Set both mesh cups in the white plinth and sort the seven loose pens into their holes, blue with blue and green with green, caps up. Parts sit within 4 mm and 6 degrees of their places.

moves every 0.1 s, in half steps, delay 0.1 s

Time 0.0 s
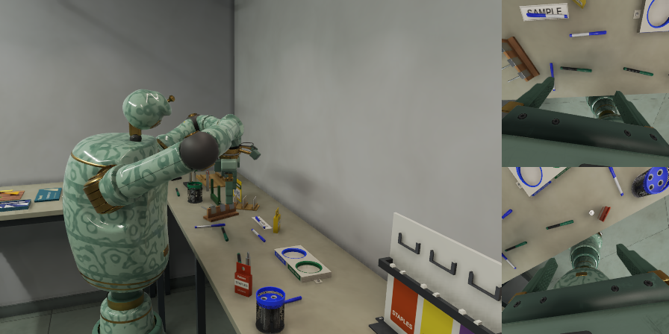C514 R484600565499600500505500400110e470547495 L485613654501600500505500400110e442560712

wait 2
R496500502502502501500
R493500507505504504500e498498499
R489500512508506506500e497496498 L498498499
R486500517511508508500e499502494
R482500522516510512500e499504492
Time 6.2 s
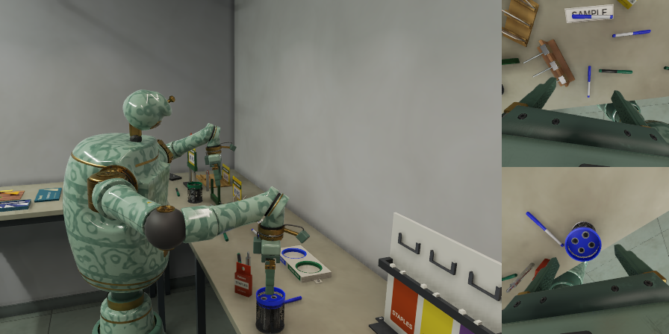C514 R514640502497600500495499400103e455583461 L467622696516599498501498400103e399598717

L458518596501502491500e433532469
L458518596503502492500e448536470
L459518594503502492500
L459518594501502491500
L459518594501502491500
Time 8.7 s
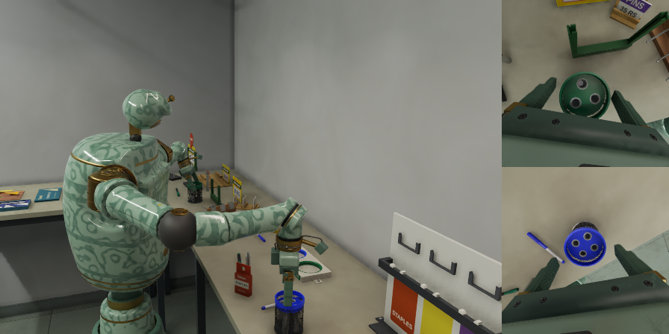C514 R526646499498600500494500400103e461587467 L434654777542591497493500400103e393616710

R501546498 L500500500
R500542500
R500526500
R498510499
hold
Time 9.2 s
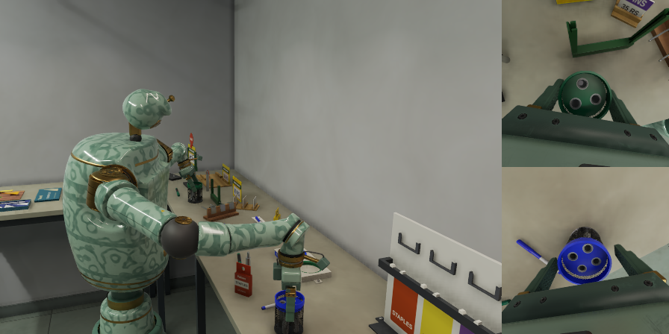C514 R527656499498600500494500400103e462592469 L434654777542591497493500400079e393616709

hold
R500500500500500500472
hold
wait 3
R500498500
hold
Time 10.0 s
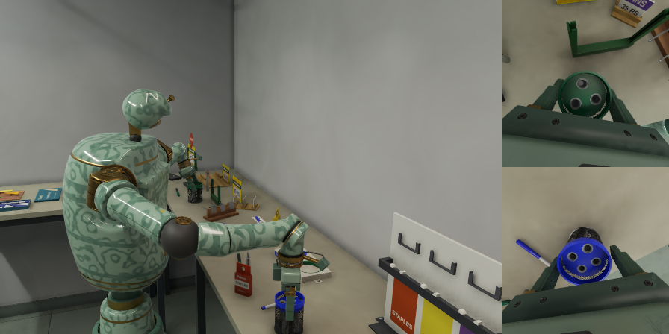C514 R527656499499600500494500400078e462592469 L434654777542591497493500400079e393616709

hold
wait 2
R500478503 L500472497
R502460511500502500500 L503444492
R505456538500506500500 L512424479
R511460567500510500500 L521416464
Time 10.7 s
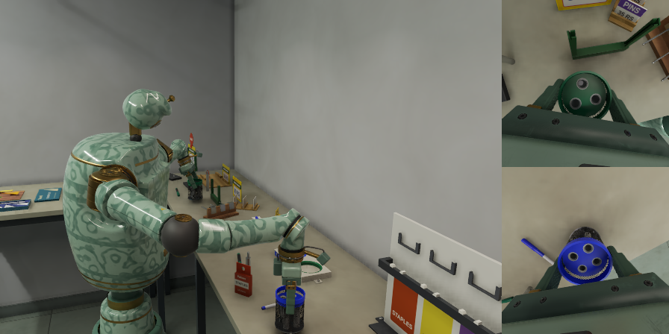C514 R527651500499600500493500400078e462590469 L435648776542591498494501400079e391614710

R516460578499512502500 L531416451e473480500
R514460579500512500500 L534420443e476480500
R516462581500512500500 L540424435498504499500
R514466579500512500500 L541432429498508499500
R510482564500508500500 L544440426497510500500
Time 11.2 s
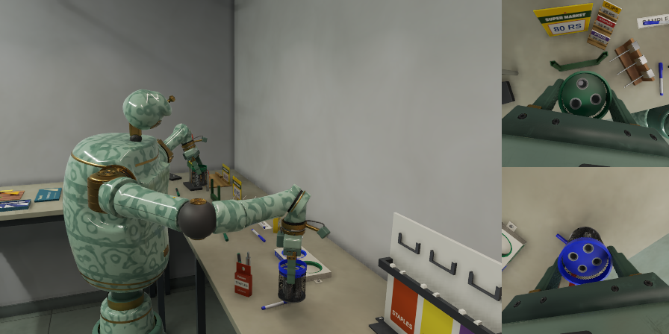C514 R531640522498600499481499402078e473583483 L444624760542591498492501400079e382606710

R508496547503506500500 L546444422497510500500e494468508
R505500524 L547448418500510500500e501474508
L548454416500512500500e503470510
L549458415497512500500e511468513
L552462414497510500500e519474514
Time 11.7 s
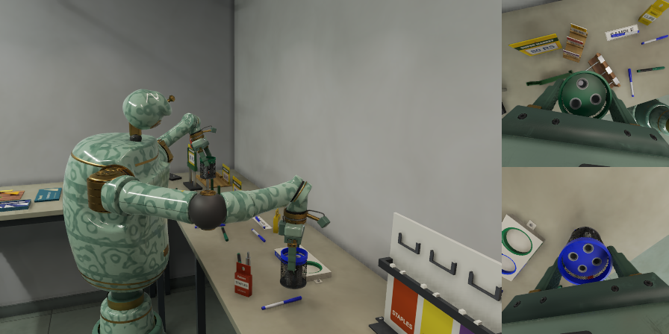C514 R533638531498600500477500403078e475582488 L455611741540591495484502401079e381599712

L553466413500510500500
L550470413500510500500
L551472411498510499500e533476516
L553476410498512499500e544476517
L554478411498510499500e554476517
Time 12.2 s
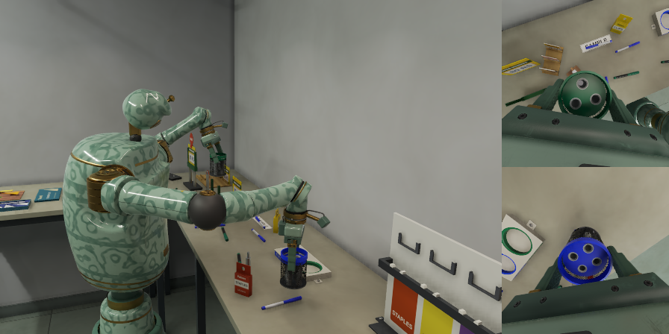C514 R533639530498600500478500403078e475582487 L469603717539592491475501403079e388591716

L553480410498510499500e560474516
L553484410500510500500e567474513
L554486408500510500500
L554488408498510499500
L554490408498510499500
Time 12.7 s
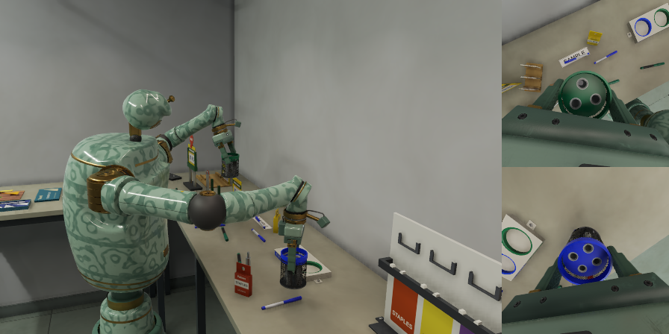C514 R533639530498600500478500403078e475582487 L486598690537592487465501406079e409582720

L553492410498510499500
L554494411498510499500
L554496411498510499500
L554498411500510500500
L553502410500510500500e585474470
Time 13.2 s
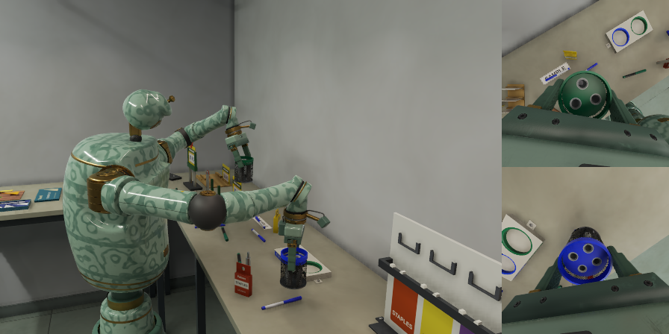C514 R533638530498600500478500403078e475582487 L499597668536592483457500410079e429576718

L553504410500510497500e582474465
L554506411500510497500
L555508409498510499500
L554512411498510499500
L554514411500510497500
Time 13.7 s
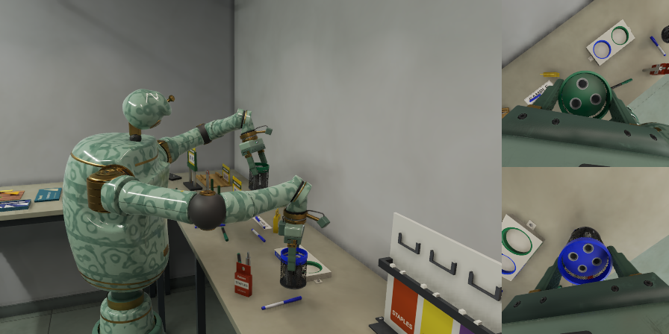C514 R533639530498600500478500403078e475582487 L516599641533592479447500415079e458570705

L554516411498510496500
L553520413498508496500
L552524414500508497500
L552526414500510497500
L551532416500510497500
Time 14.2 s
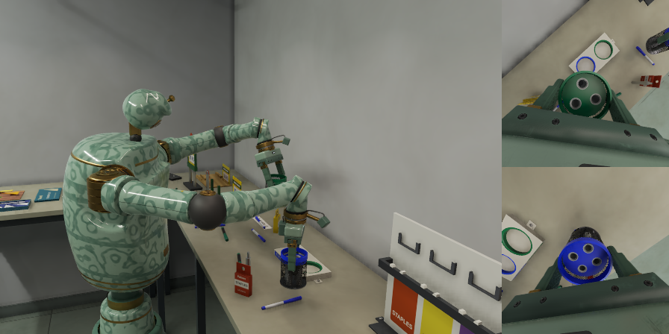C514 R533638530498600500478500403078e475582487 L529604619532592476441500420079e473571690

L552536417500510497500
L551540419498510496500
L548544423498510496500
L539542439500508497500
L528532458500504497500
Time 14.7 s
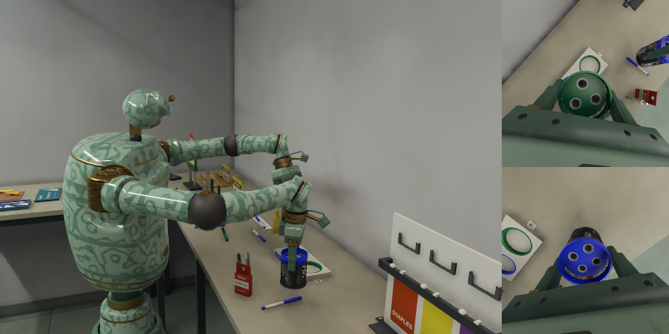C514 R533639530498600500478500403078e475582487 L543615596530591472433499426079e486577669

L515516479
hold
L500498503
hold
hold
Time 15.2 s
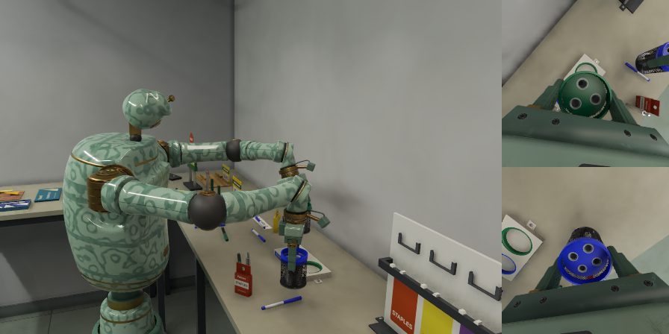C514 R533638530498600500478500403078e475582487 L546619590530591471432500427079e488580663

hold
hold
R499498502
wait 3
L506516492500502500500
L511536481500504500500
L515552472498506499500
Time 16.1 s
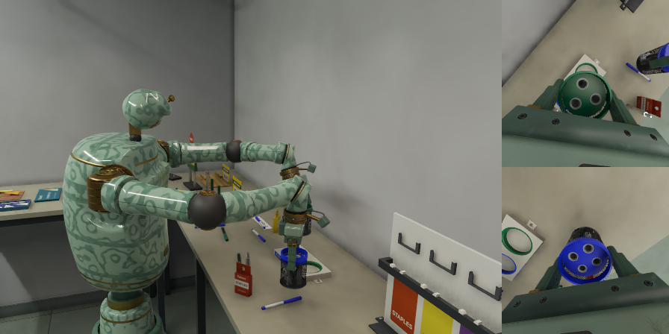C514 R533638531498600500478500403078e475582488 L548622589530591471431500428079e488581662

L519562467498508499500
L520568465500508497500
L520566465500508497500
L515550472
L510536480500504500500
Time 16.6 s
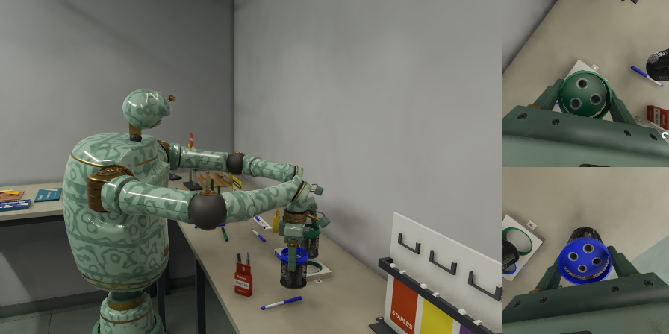C514 R533639531498600500478500403078e475582488 L553639580528591469426500433079e489591652

L504532491
L500532497
L497528500e499510502
L497524500e499506502
L500522500
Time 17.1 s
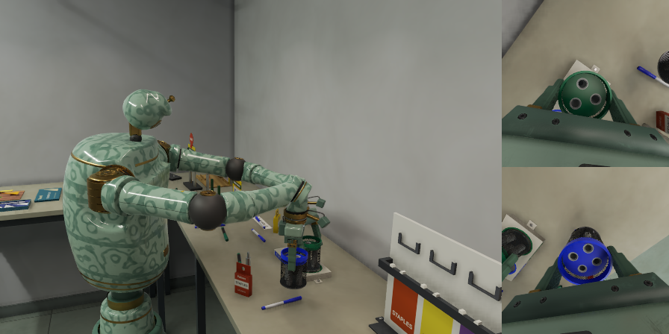C514 R533639531498600501478500403078e475582488 L554648578528591468425500434079e489596647

L498518499
L497510500
hold
hold
hold
L500498500500500500518
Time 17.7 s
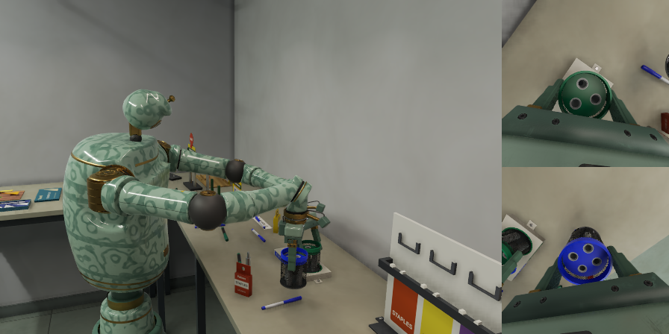C514 R533638531498600500478500403078e475582488 L554651578528591468425500434079e489598647

hold
hold
hold
R499484504498502499500 L497474500
R500458510500502500500 L497430500
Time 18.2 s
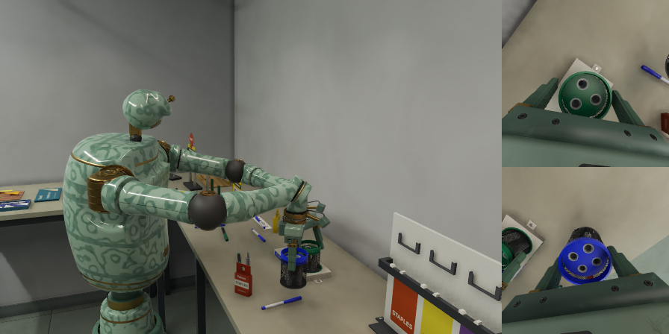C514 R533638531498600500477500403078e475582488 L554651578527591468425499434097e489597647

R503428517500502500500 L487416518501496506500
R504406522500504500500 L469432547504490518500
R502408524500504500500 L453460575506486526500
R502430524499504502500 L445482591509484529500
R501458516 L439498594511484530460
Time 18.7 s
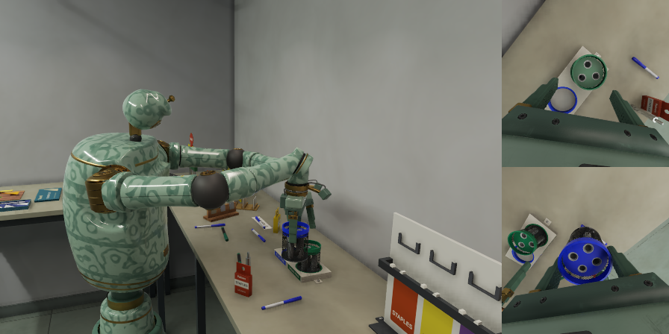C514 R534618536499600500474500403078e477571492 L547635590518595473431492428097e489588656

R501482506 L438508596509484531460e483480569
L438518596512484531460
L437522598515482531474
L438530596515482531500
L441540593515482531500
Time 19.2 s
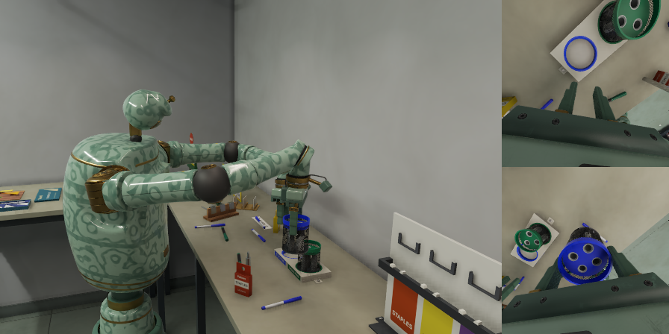C514 R534614537498600500474499404078e477568495 L529640618492599486449484416031e482584677

L451548575514484525500
L465548551513488519500
L479538529509492514500
L492518511
hold
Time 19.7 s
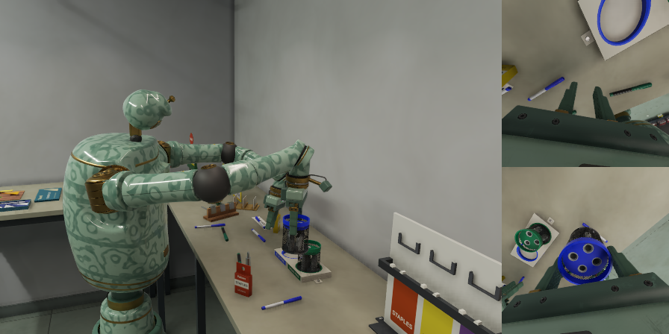C514 R534614537498600500474499404078e477568495 L521650630478597493460484410031e480587682

hold
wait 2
B500499504
B501497515
L497500500 B503494531
L499500502 B505492546
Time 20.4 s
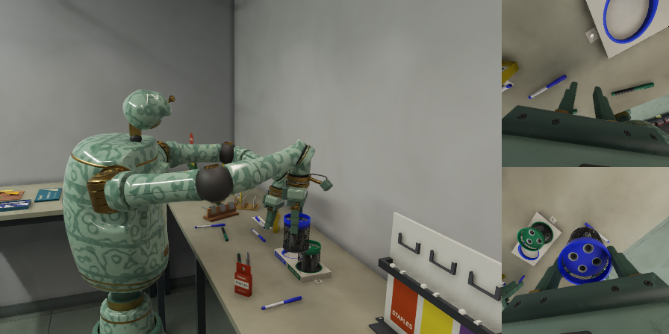C514 R536614540498600500477499403078e479568496 L520650633478597492463485408031e478587683

B506490557
B507488565
B507488567
B506488566
B506489561
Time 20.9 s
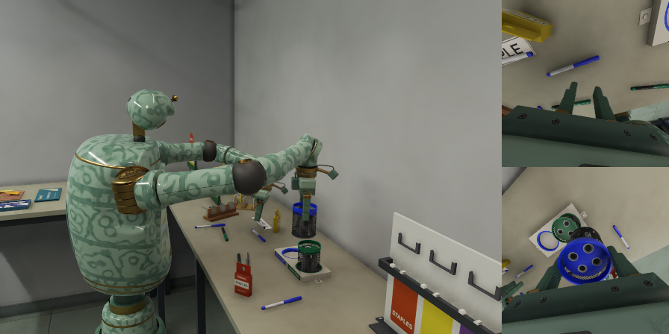C514 R545614569498600499500499400078e499568511 L508650655481597488485485402031e457587693

R497498500501500498500 B505491552
B504493538
B502495524
hold
hold
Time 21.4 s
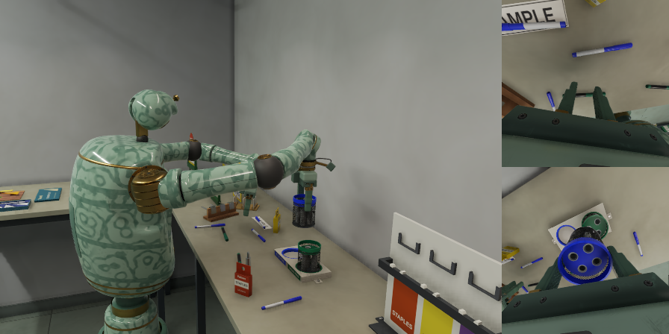C514 R547614588499600499515499401078e512568526 L498650668483597485500484401031e439587698

R498498499
hold
hold
L478502514501496508500
L452508529504490515500
L430510546506486522500
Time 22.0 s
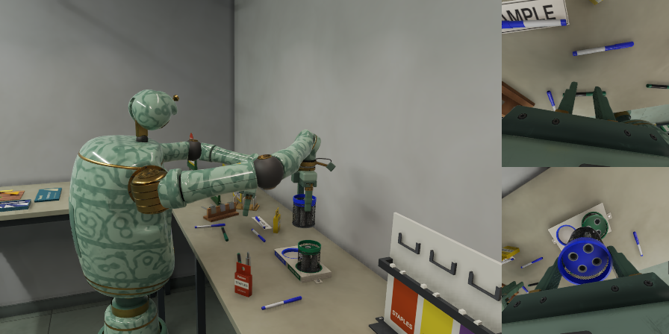C514 R547614588499600500515500401078e512568526 L495650670479597485503485401031e437586700

L419510555507484527500
L414514559509484531500
L416518555509486531500
L434520544509488526500
L453522531508490520500
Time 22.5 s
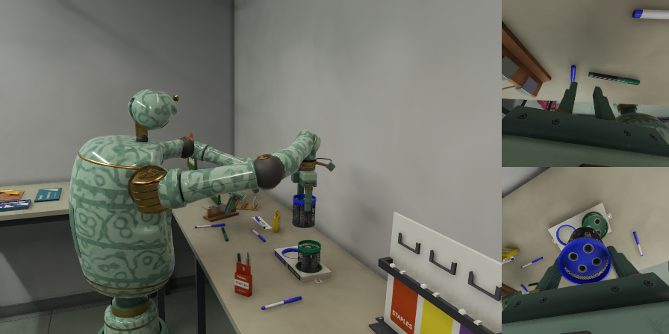C514 R547614588499600500515500401078e512568526 L475654683459590487518494402031e430585704

L477516515
L492504504
hold
hold
L500500500
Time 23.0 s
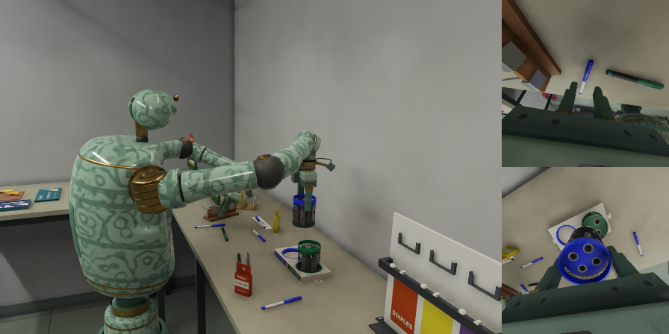C514 R547614588499600499515500401078e512568526 L469657687452587488522499403031e428586705

hold
R496496509 L500512497
R491490526500502500500 L500532497
R488504543500506500500 L498546499500502500500
R486538557500508500500 L499548502
R486568557500508500500 L500536500
